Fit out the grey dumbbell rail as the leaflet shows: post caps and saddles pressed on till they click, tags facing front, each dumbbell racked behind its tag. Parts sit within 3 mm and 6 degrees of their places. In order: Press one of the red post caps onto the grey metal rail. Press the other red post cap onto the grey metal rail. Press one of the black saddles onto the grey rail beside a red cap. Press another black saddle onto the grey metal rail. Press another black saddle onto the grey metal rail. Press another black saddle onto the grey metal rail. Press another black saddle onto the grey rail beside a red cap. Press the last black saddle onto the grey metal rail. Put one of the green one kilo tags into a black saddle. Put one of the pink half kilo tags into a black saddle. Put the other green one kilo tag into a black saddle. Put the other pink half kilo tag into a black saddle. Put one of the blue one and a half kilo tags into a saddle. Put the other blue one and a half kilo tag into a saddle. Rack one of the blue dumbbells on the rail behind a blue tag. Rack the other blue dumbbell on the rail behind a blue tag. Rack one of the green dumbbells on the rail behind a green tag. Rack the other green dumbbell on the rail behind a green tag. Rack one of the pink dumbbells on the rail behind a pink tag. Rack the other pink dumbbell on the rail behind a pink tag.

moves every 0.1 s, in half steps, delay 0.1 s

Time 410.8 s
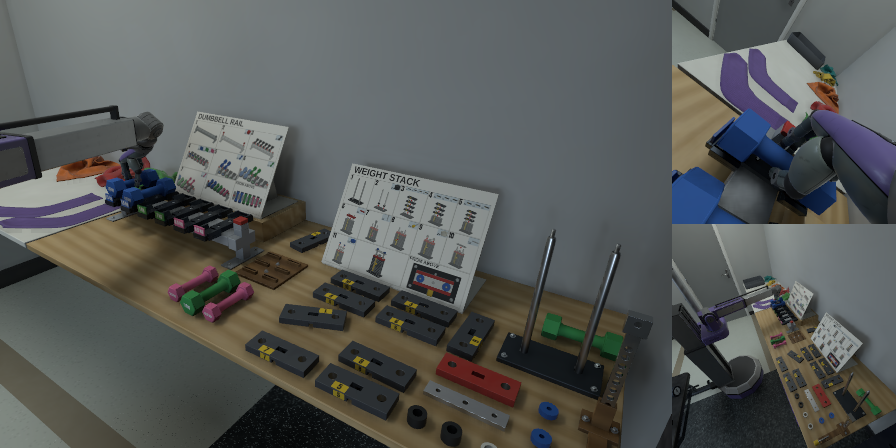C525 R330629598500600498415501553021t515528622i524564623m506564623r492529565l483531556e348576562

R500504497
R502496499
R502492499
hold
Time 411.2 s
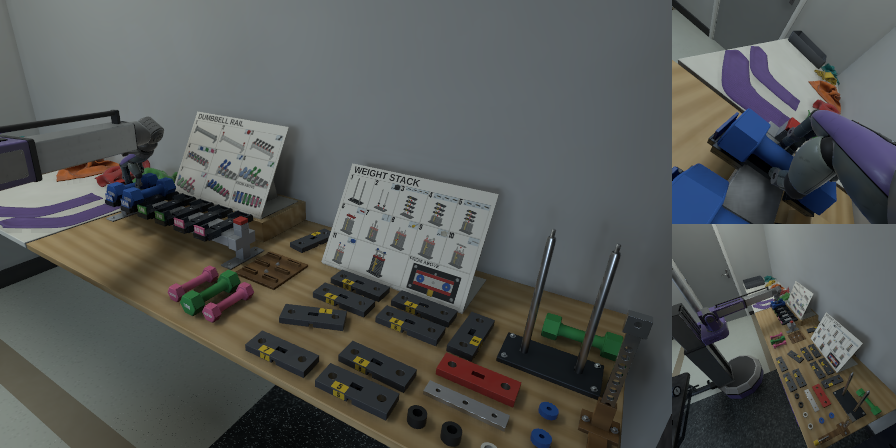C525 R330632598500600498415501553021t515528622i524564623m506564623r492529565l483531556e348579562

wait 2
R500500497t501514495i499492498m500493497r500500499
Rt499500500i500501500m500501500r500500499
Rt500499500r499500500
Ri500501500r499500500
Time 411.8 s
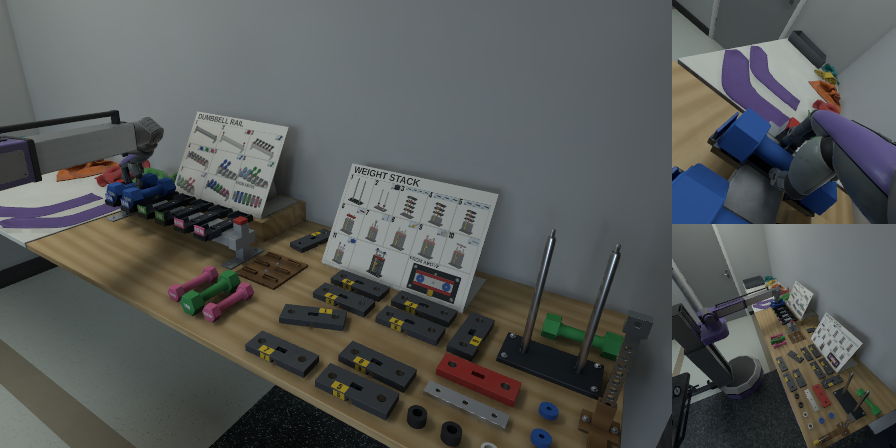C525 R330632598500600498415501553023t514527622i524565623m507565623r492529565l483531556e348580562

Rt501500500i500501500m500501500r500500499
Rt500499500m500501500r500500499
Rt500495500i500505500m500505500r501500500l500500501
Rt500493499i500508500m500508500r500500504l499500502
Rt500492500i500510500m500511500r499502509l499500508
R500500497m500507500l500499509
